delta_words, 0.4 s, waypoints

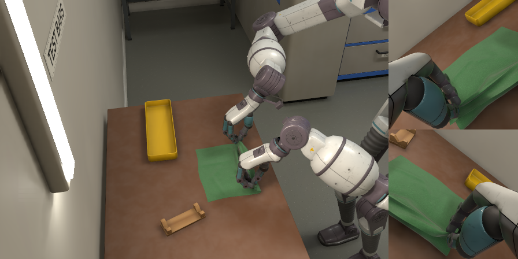R 123 1027 1149, 1 100 0, -97 1 -22, 0, tips 22 52 151, 30 70 154, 6 66 152. L 152 1027 932, 1 100 0, 100 -1 5, 0, tips 21 -52 151, 30 -67 154, 6 -67 153. Base. Camera 1897, -3 65 76, 100 4 0

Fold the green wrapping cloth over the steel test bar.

R left 23 down 20 near 3 tipaway 0 open 1t501508497i500492497m500499499 L left 21 down 21 near 4 tipaway 0t502490496i500508497m500502499 B500500500
